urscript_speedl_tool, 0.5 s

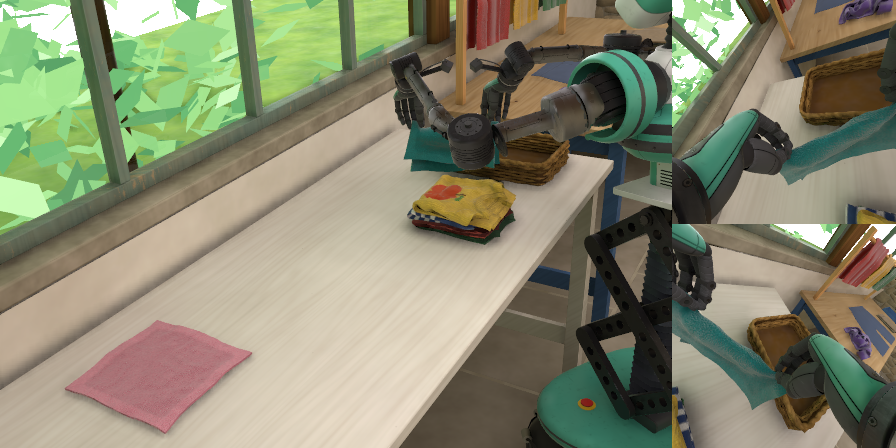R 364 687 1928, -13 99 -2, -11 0 99, 0, tips 17 45 122, 22 58 126, 4 55 125, -12 50 121, -28 53 110. L 181 689 1940, 14 99 1, 0 1 -100, 0, tips 17 -48 120, 22 -55 125, 4 -56 125, -13 -52 122, -28 -54 109. Base. Camera 880, -3 45 89, 100 7 0

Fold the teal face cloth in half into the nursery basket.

speedl(in_tool([0.000, 0.000, 0.000, 0.00, 0.00, 0.00]), a=5) # right
rq_move(255) # right
set_thumb([0.000, 0.000, 0.000]) # right
set_index([0.000, 0.000, 0.000]) # right
set_middle([0.000, 0.000, 0.000]) # right
set_ring([0.000, 0.000, 0.000]) # right
set_little([0.000, 0.000, 0.000]) # right
speedl(in_tool([0.000, 0.000, 0.000, 0.00, 0.00, 0.00]), a=5) # left
rq_move(255) # left
set_thumb([0.000, 0.000, 0.000]) # left
set_index([0.000, 0.000, 0.000]) # left
set_middle([0.000, 0.000, 0.000]) # left
set_ring([0.000, 0.000, 0.000]) # left
set_little([0.000, 0.000, 0.000]) # left
set_base([0.000, 0.000, 0.000])
